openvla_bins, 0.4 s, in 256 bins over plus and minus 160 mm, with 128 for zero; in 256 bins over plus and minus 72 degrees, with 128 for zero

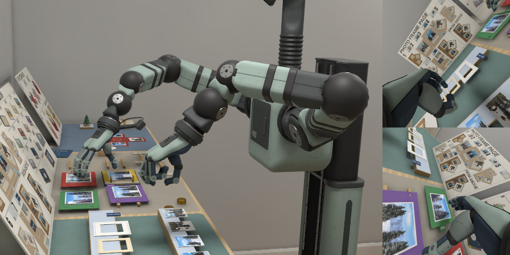R -252 120 1421, 1 99 16, -62 13 -77, 81, tips 13 -19 98, 18 98 99, 3 99 100, -10 99 97. L -65 123 1092, -4 98 20, 97 0 22, 9, tips 15 -24 91, 15 -55 92, 5 -37 62, -8 -34 55. Base. Camera 469, 3 -98 -19

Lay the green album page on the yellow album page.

115 132 102 129 157 136 255 128 128 128 128 128 128 128 128 128 128 128 128 128 128 128 128 128 128 28 128 128 128 128 128 128 128 128 128 128 128 128 128 128 128
